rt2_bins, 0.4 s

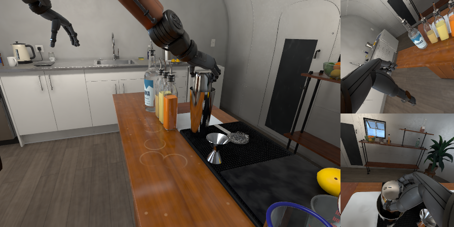R 623 -558 238, 62 18 -77, 28 -96 0, 54, tips 12 6 105, 17 72 105, 4 73 105, -10 69 102. L 490 -72 322, 0 0 -100, -100 0 0, 81, tips 13 10 103, 18 -89 104, 3 -89 105, -11 -90 102. Camera 0 -733 362, 83 39 -39, 44 -90 2

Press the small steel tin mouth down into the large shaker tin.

0 128 128 123 128 128 128 130 128 128 128 128 128 128 128 128 128 128 128 128 128 128 128 128 128 128 0 128 128 128 128 128 128 128 128 128 128 128 128
